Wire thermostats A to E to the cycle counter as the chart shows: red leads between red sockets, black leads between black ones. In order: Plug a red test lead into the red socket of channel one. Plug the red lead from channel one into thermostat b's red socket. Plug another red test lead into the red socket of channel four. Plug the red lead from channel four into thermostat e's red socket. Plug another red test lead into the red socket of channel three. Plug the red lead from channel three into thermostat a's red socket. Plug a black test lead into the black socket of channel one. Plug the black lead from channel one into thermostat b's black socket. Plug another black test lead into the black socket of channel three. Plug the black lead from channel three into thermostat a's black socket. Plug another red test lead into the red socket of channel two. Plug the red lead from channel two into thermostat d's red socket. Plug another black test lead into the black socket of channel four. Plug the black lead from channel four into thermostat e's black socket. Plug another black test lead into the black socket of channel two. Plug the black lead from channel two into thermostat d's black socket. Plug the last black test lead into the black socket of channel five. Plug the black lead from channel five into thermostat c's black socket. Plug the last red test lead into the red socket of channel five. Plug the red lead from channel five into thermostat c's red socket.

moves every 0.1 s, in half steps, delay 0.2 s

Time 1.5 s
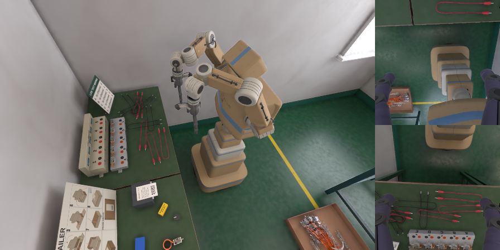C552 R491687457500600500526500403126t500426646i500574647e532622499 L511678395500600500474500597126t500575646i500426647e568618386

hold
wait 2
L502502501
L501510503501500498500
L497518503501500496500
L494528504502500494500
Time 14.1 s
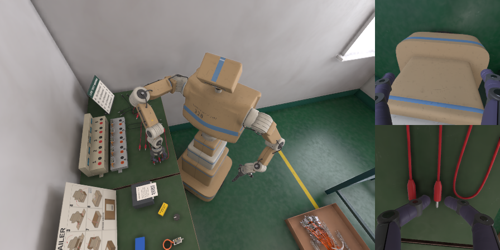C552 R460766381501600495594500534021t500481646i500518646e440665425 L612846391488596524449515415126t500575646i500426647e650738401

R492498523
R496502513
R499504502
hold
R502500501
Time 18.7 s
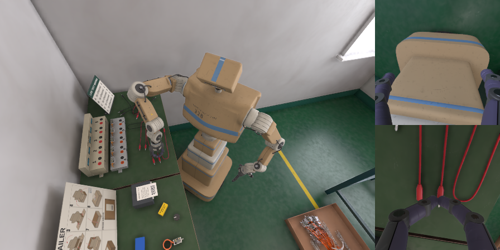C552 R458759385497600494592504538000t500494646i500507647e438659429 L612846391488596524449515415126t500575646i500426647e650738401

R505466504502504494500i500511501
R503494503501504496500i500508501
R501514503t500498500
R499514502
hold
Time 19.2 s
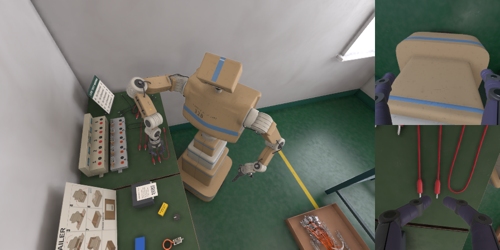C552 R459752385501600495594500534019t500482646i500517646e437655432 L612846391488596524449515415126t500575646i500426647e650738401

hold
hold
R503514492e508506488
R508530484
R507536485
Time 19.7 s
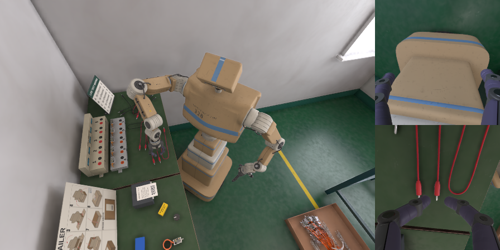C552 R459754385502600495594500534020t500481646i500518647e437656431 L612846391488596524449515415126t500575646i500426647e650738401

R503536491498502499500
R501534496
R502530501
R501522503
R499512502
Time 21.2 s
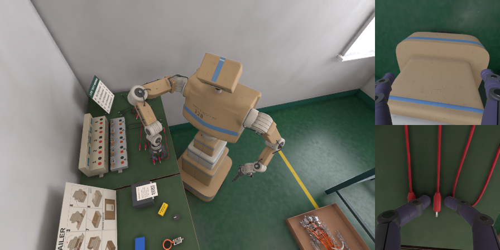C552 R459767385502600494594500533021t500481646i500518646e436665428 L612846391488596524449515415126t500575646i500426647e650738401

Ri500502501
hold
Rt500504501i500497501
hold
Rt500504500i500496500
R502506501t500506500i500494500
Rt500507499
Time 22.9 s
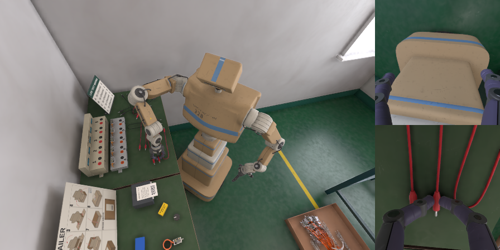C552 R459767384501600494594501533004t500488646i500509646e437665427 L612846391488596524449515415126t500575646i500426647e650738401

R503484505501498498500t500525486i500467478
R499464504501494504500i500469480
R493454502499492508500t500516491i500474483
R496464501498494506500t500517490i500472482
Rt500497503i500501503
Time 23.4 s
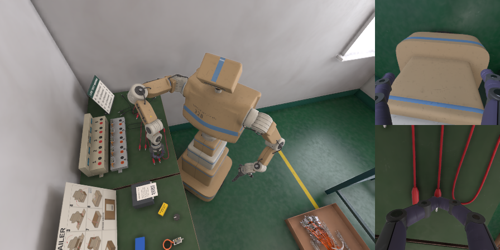C552 R458762385499600494593503536000t500495643i500504643e437662428 L612846391488596524449515415126t500575646i500426647e650738401

Rt500498503
Rt500500502i500499502
R499500502i500499500
R501516503501504498500t500511495i500483492e502506494
R501516503t500517491i500474485
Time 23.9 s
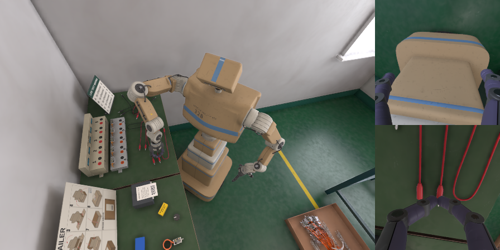C552 R458759384498600494593504538000t500492646i500507647e438659429 L612846391488596524449515415126t500575646i500426647e650738401

R501506503t500510495i500483492
Rt500503499i500494498
R499498502t500501499i500496498
Rt500498499i500499498
Rt500493500i500507500
Rt500488500i500513500
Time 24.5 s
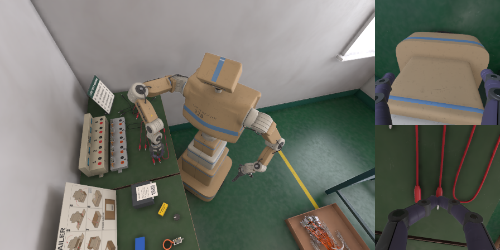C552 R458762384498600494593504536000t500493646i500506647e438660428 L612846391488596524449515415126t500575646i500426647e650738401

Ri500513501
hold
hold
hold
hold
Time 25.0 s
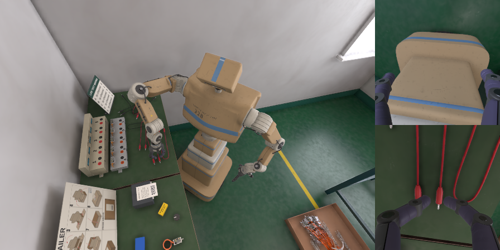C552 R458762384498600494593503536021t500481646i500518647e438660428 L612846391488596524449515415126t500575646i500426647e650738401

Rt500501501i500499500
hold
Rt500501500
hold
R503494505501502498500
R506492506500506494500
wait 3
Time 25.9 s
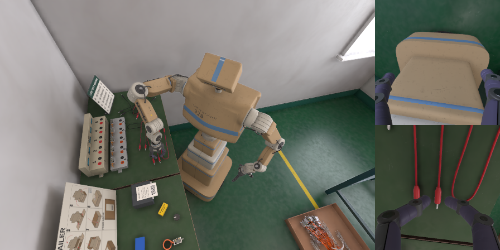C552 R459761385500600495594502534021t500481646i500518647e437660429 L612846391488596524449515415126t500575646i500426647e650738401

R501476503
R501456503501500498500
R499450502
R499460502
R502488501
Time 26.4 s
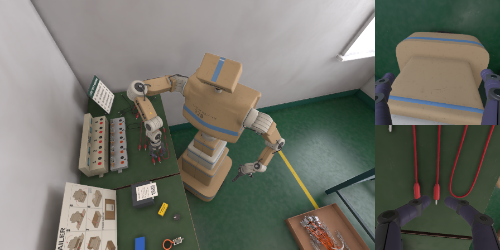C552 R459757385502600494594500534021t500481646i500518647e437657430 L612846391488596524449515415126t500575646i500426647e650738401

R502514501
R499516502
hold
hold
hold
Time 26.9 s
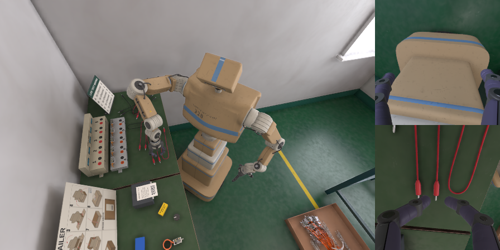C552 R459754385502600495594500534021t500481646i500518647e437656431 L612846391488596524449515415126t500575646i500426647e650738401

R503512492
R505528485500502500500
R505536485
R503534491
R501532496
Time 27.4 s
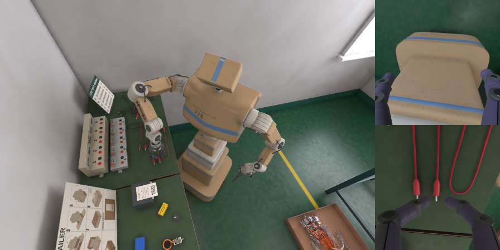C552 R460759382502600495594500533021t500481646i500518647e438659428 L612846391488596524449515415126t500575646i500426647e650738401

R500528500
R499520502
R499512502
R499504504
R500500506
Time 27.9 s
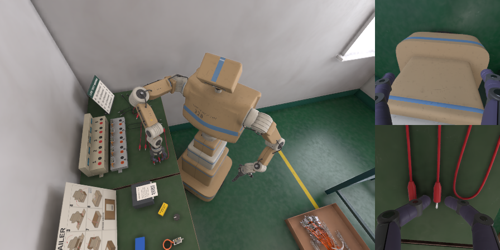C552 R460767381502600495594500533021t500481646i500518647e439665425 L612846391488596524449515415126t500575646i500426647e650738401

R496498511e499492504
R494498517i500501500
R494498519
R494500519
R497500509
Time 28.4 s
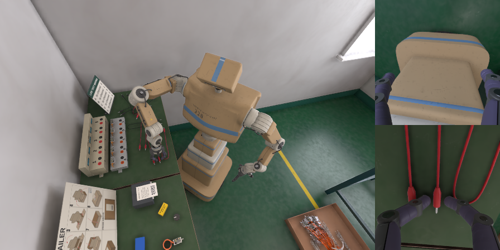C552 R459767383502600495594500533020t500481646i500518647e438664426 L612846391488596524449515415126t500575646i500426647e650738401

R501502503
Rt500499500
R500502500
hold
Rt500499501i500501501
Rt500503501i500497501
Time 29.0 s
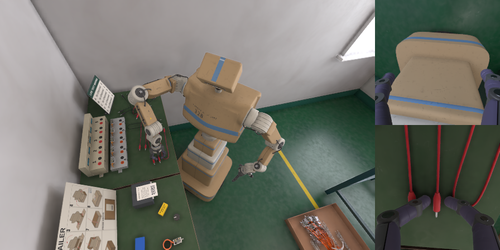C552 R459767385502600495594500533020t500482645i500518646e437664427 L612846391488596524449515415126t500575646i500426647e650738401

R502504501t500504501i500496501
Rt500505500i500495500
Rt500506500i500494500
Rt500507499i500493499
Rt500507499
Rt500507499i500493499
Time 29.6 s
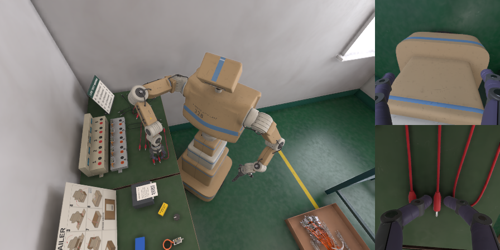C552 R459767385501600495595500533017t500484647i500517647e437664427 L612846391488596524449515415126t500575646i500426647e650738401

Rt500507499i500495500
Rt500502499i500499500
Rt500505498i500495498
Rt500509496i500491495
Rt500511495i500488494
Rt500511496
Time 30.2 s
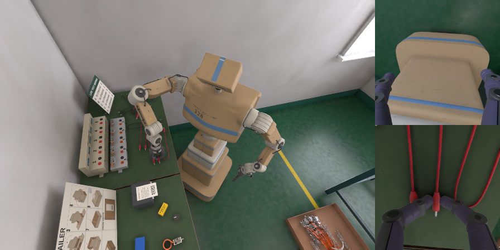C552 R458767384501600495595501532008t500486647i500510647e437664427 L612846391488596524449515415126t500575646i500426647e650738401

R505504504i500491496
R505496504
R503484503500498500500
R497462501499496504500i500490496
R494450500499492508500t500502499i500497499
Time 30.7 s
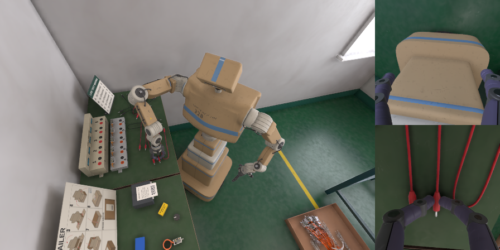C552 R459766385501600495594501533003t500489646i500508645e437664427 L612846391488596524449515415126t500575646i500426647e650738401

R496464501t500502499i500496499
R497484501499498502500t500501502i500500503
hold
R499498502t500502501i500498501
R499496502t500500499i500500499
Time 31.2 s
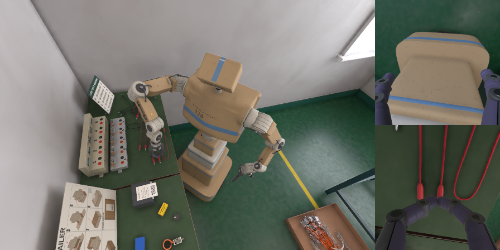C552 R458759384497600494593505537000t500492646i500507646e438658429 L612846391488596524449515415126t500575646i500426647e650738401

R488480498501502498500t500497499i500503499
R474462496501504496500t500492500i500508500
R465460492500506494500t500490500i500511500
R463470492500508494500t500492500
R472494495i500506500
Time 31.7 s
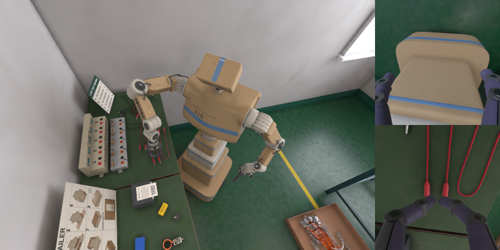C552 R454754383499600495594503535007t500487646i500511646e438656430 L612846391488596524449515415126t500575646i500426647e650738401

R488516498501502498500
R497518501
hold
hold
hold
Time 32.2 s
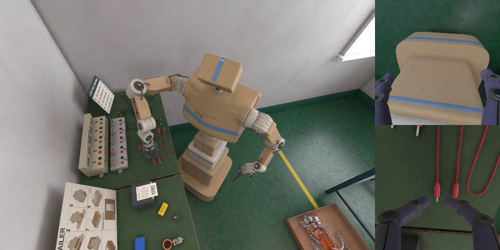C552 R449755382502600495595499532021t500481646i500518646e436658432 L612846391488596524449515415126t500575646i500426647e650738401

R503522499499498502500
R503546497499494502500e497542484
R502550501
R499542502
R499530502
R499520502
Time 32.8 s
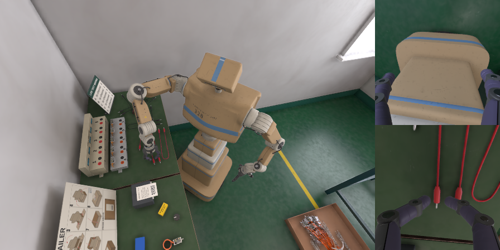C552 R450763381501600495594500534021t500481646i500519646e435664430 L612846391488596524449515415126t500575646i500426647e650738401

hold
R501502503
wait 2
R501500503t500504500i500496500
hold
Rt500505500
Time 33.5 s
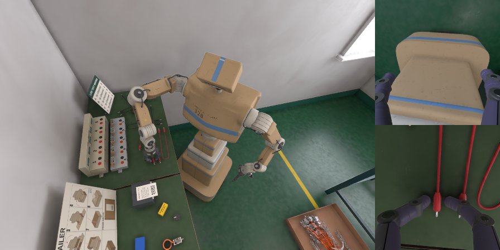C552 R450767381501600495594501534021t500481646i500518646e435667429 L612846391488596524449515415126t500575646i500426647e650738401

Rt500505500i500496500
R501500503t500501500i500500501
Rt500510496i500486495
Rt500519491i500474487
Rt500520490i500472485
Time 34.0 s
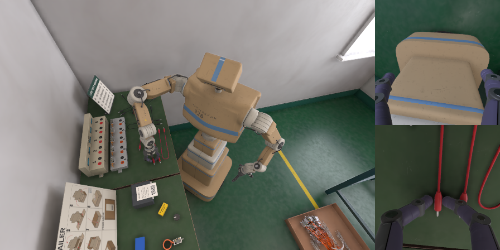C552 R449767381501600495594501534014t500485646i500514646e435667429 L612846391488596524449515415126t500575646i500426647e650738401

Rt500512495i500483492
Rt500508497i500488495
Ri500489495
R501502503i500489496
R501504503i500490496
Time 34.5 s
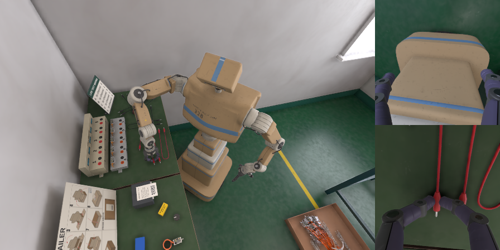C552 R450767381501600495594500534005t500488645i500510645e435667429 L612846391488596524449515415126t500575646i500426647e650738401

Rt500508497
Ri500490496
Rt500507497
Ri500491496
hold
R501500503
R501496503
R501492503t500509497i500489495
R501488503
Rt500506498i500492497
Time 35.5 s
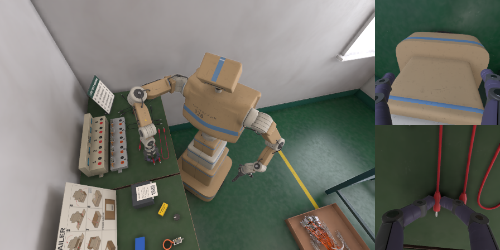C552 R450767381501600495594501534006t500488645i500510645e435667429 L612846391488596524449515415126t500575646i500426647e650738401

R499498504t500500501i500498500
hold
Rt500501500i500497500
R499496502t500500501i500499500
R499480502t500499501i500501501
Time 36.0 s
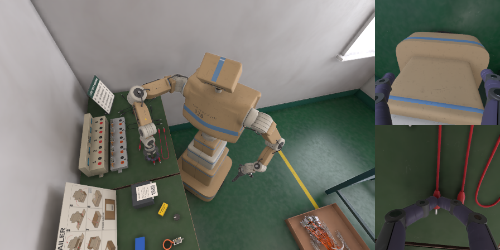C552 R450766381501600495594500534000t500493644i500507644e435666429 L612846391488596524449515415126t500575646i500426647e650738401

R499464502t500498501i500502501
R499472504t500496501i500505502
Rt500496501
R499496502
hold
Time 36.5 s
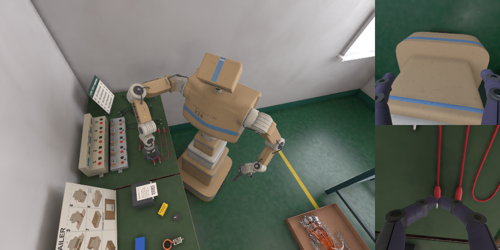C552 R450761381501600495594500534002t500490645i500508645e435663430 L612846391488596524449515415126t500575646i500426647e650738401

Rt500499500i500501500
Rt500491503i500510503
Rt500475506i500529506
Rt500455504i500549503
Rt500451498i500552497
Rt500465495i500537494
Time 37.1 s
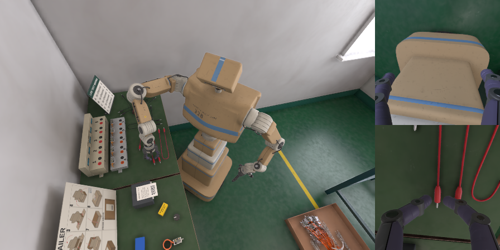C552 R450761381501600495594500534027t500478649i500521650e435663430 L612846391488596524449515415126t500575646i500426647e650738401

Rt500479495
Rt500490497
Ri500503499
Rt500506500i500495500
Rt500513500i500488500
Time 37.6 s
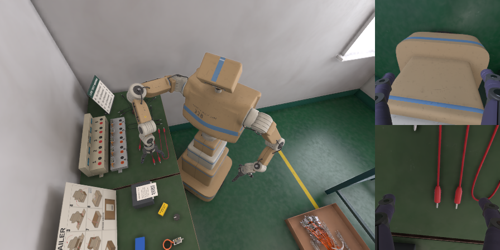C552 R450761381501600495594500534126t500425647i500573647e435663430 L612846391488596524449515415126t500575646i500426647e650738401

hold
Rt500510499i500489499
Rt500507500i500489500
Rt500506500i500489500
Rt500505500i500488500
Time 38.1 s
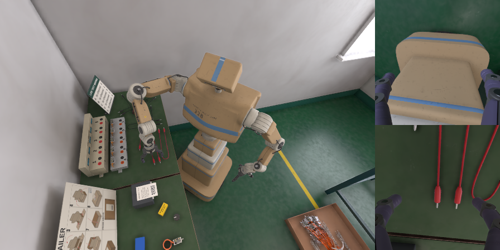C552 R450761381501600495594500534106t500438646i500560647e435663430 L612846391488596524449515415126t500575646i500426647e650738401

Rt500506500i500488497
Rt500507500i500488493
Rt500508500i500487487
Rt500508499i500488487
Rt500508495i500490490
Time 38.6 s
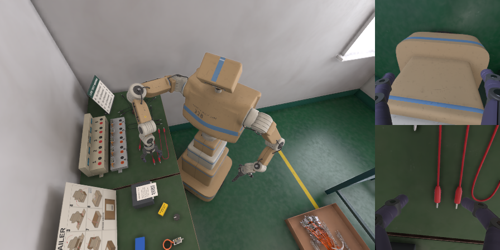C552 R450761381501600495594500534077t500448646i500542644e435663430 L612846391488596524449515415126t500575646i500426647e650738401

Rt500508492i500490496
Rt500509489i500491499
Rt500512488i500495500
Rt500510492i500495500
Rt500508496i500496500
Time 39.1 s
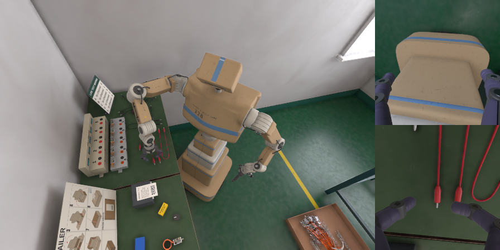C552 R450761381501600495594500534047t500462639i500525631e435663430 L612846391488596524449515415126t500575646i500426647e650738401

Rt500505499
Rt500505500
Rt500508500
Rt500505498i500497498
Rt500504500i500499500
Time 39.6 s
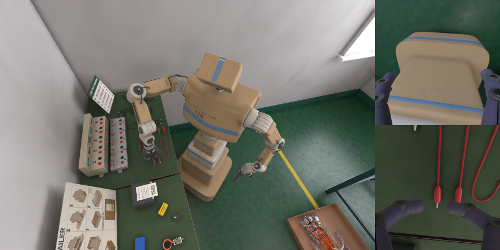C552 R450761381501600495594500534029t500474631i500519631e435663430 L612846391488596524449515415126t500575646i500426647e650738401

Rt500500499i500496498
Rt500503498i500492496
Rt500501500i500501500
hold
Ri500505503
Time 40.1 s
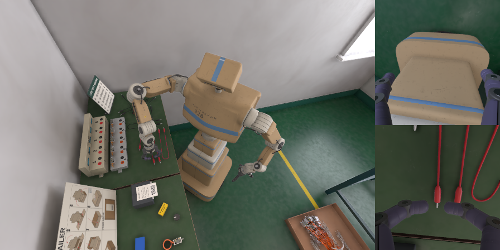C552 R450761381501600495594500534019t500480629i500515629e435663430 L612846391488596524449515415126t500575646i500426647e650738401

hold
hold
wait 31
R499514502
R499530502
R499536502
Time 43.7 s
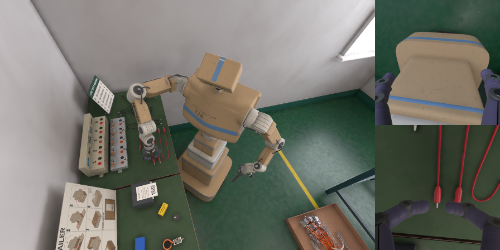C552 R450761381501600495594500534021t500481630i500518631e435663430 L612846391488596524449515415126t500575646i500426647e650738401

R497534501
R494524500
R492514499
R492510499
R494510500i500501500
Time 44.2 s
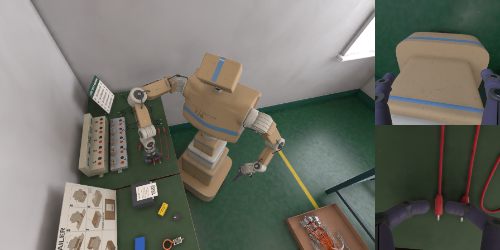C552 R449769381501600495594500534021t500481630i500518631e435669428 L612846391488596524449515415126t500575646i500426647e650738401

hold
hold
Ri500503502
hold
Rt500505500i500498502
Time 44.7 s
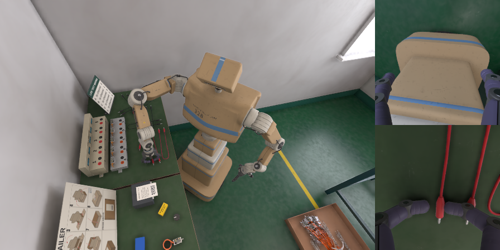C552 R447771380502600495594499534019t500481630i500516629e435671428 L612846391488596524449515415126t500575646i500426647e650738401

Ri500497501
Rt500505500i500497501
Rt500500499
Rt500504498i500492496
Rt500509495i500485492
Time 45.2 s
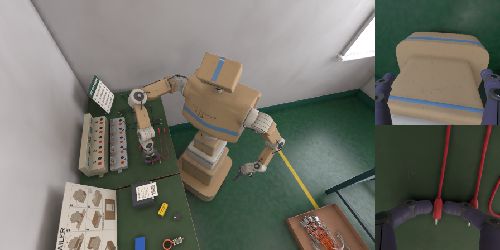C552 R448771380502600495594500534012t500486630i500514630e435671428 L612846391488596524449515415126t500575646i500426647e650738401

Rt500510495i500484491
Rt500507497i500491496
Rt500505498i500493497
Rt500504498i500495498
Rt500503499i500496499
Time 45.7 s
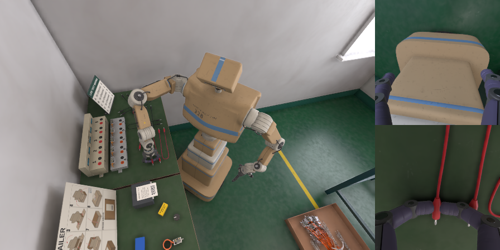C552 R448772380501600495594500534006t500488629i500510629e435671428 L612846391488596524449515415126t500575646i500426647e650738401

Rt500502499i500497499
Rt500501499i500498499
Rt500501500i500499500
Rt500501500
hold
R499500502t500504498i500495498
R499502502i500494497
Rt500505498i500493497
hold
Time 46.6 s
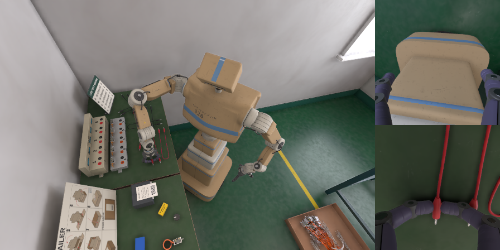C552 R448771380501600495594500534007t500487629i500511630e435671428 L612846391488596524449515415126t500575646i500426647e650738401

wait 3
R501496503
R501492503
R501486503
R499482502
hold
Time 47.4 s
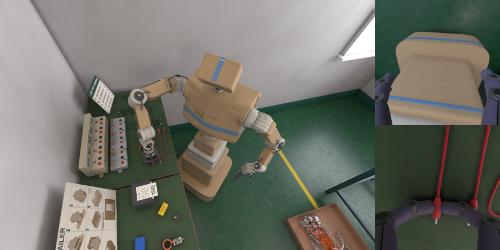C552 R448771380501600495594500534006t500488629i500511630e435671428 L612846391488596524449515415126t500575646i500426647e650738401

hold
hold
R501496503t500509495i500487493
Rt500513491i500480487
R499494502t500514490i500478485
